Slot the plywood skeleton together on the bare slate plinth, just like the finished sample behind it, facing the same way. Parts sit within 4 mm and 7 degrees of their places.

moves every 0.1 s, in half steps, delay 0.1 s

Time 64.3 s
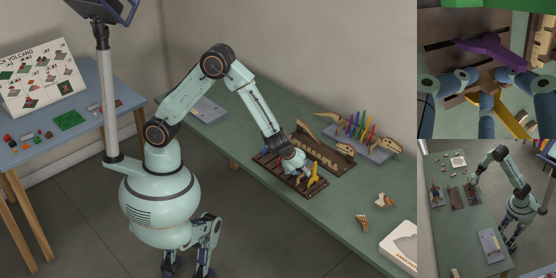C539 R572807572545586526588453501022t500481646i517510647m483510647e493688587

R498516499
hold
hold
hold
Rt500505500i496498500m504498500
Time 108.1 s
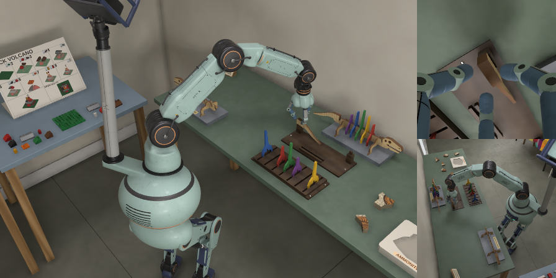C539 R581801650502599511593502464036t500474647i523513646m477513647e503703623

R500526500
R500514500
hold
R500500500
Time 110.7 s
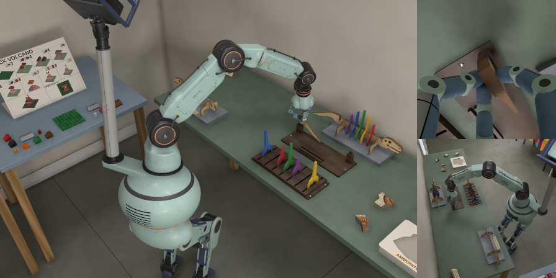C539 R581801650502599511593502464010t500488645i518510646m492501644e503704623

R500488500
R500496500
hold
hold
R492486504
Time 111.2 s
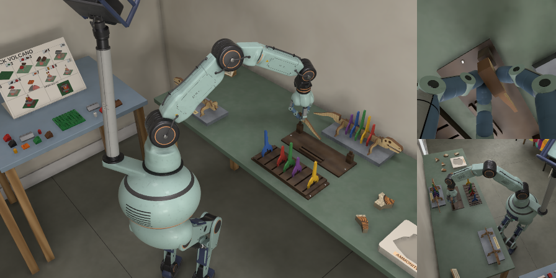C539 R581798650502599511593502464010t500489645i518510646m492501644e502703623

R483474506
R461478513i490492495m507502498
R437490521
R416496530498500499500
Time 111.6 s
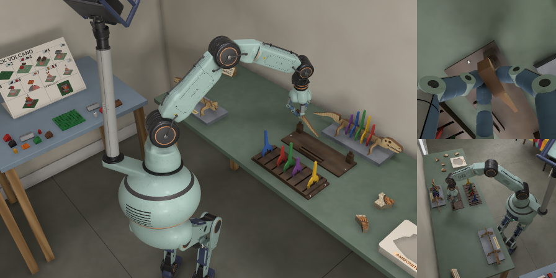C539 R577795651502599511593502464010t500489645i518510646m492501644e498699623

R401498535498498499500
R394498537498498499500t500504498i489494495m507499497
R394496537t500505498i487493494m508498496
R394496537498498499500t500506497i486493493m509498495
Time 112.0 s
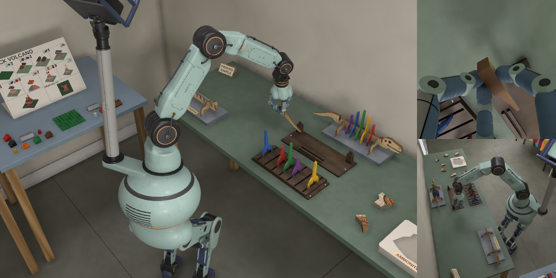C539 R557794658503599510594500465010t500488645i518510647m493501644e484688625

R394498537499498497500t500507497i486492493m510498495
R396498538
R394496537498500499500t500504498i488492494m508500496
R396496538t500505497i487492493m509499495
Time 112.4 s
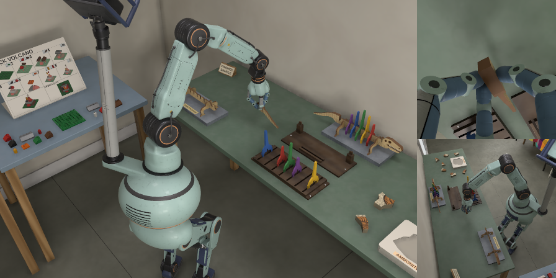C539 R534793666505599509594498466009t500490644i518510646m493500644e469681625

R394498537498498499500t500502498i490493495m506501497
R394498537t500504498i489493494m507501496
R394498537500498500500t500505498i487492494m509500496
R397498536500498500500t500506497i486492493m510499495
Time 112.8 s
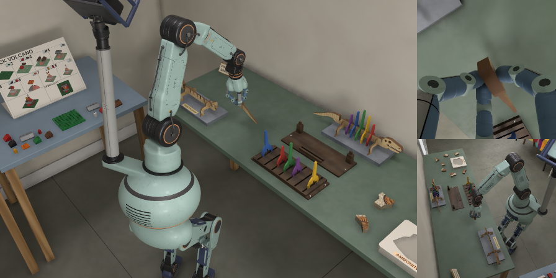C539 R511793674507600507594496466010t500489644i518510646m493500644e457676622

R401498535
R418498531500500500500i486491493
R435502525
R460514515499500502500t500504498i488492494m508501496
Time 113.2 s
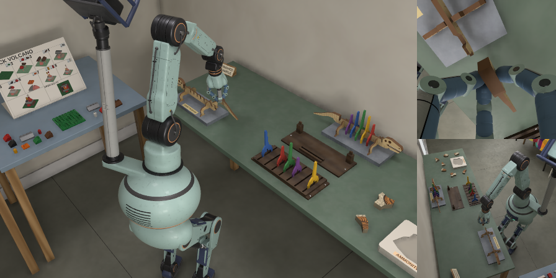C539 R490792682508599507594495467009t500490644i518510646m493500644e451674620

R483524506t500503499i489493495m507502498
R495518502t500502499i490493495
hold
Rt500503499
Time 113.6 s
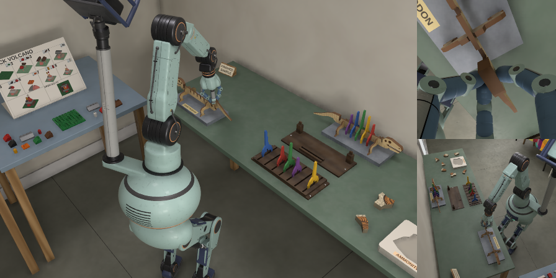C539 R484796684507600506594495467010t500489644i518510646m493501644e451675622

hold
R500502500
R500508500
R499512502
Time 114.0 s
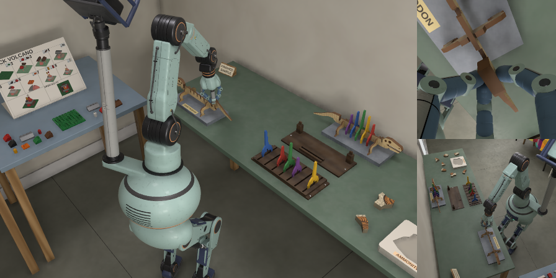C539 R484796684507600506594495467010t500489645i518510646m493501644e451675622

R499510502
R500508500
R500508500
R500510500
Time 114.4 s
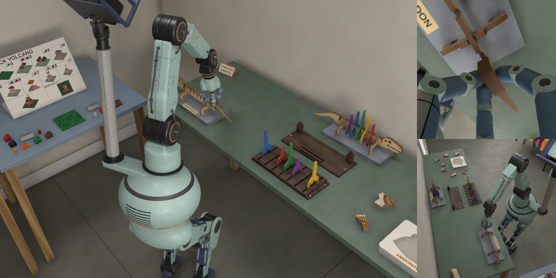C539 R484798684507600506594495467010t500489645i518510646m493501644e451675624

R500516500
R500518500
R500514500
R500508500
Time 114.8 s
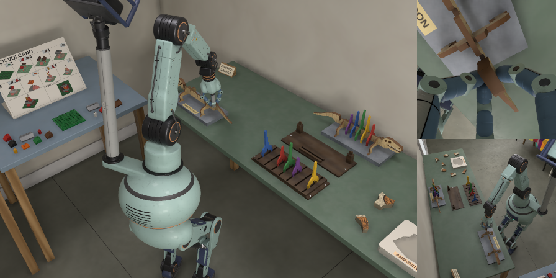C539 R484801684507600506594495467010t500489645i518510646m493501644e452676626

hold
hold
Ri492495496m505501498
Rt500501500i497498499m502501500
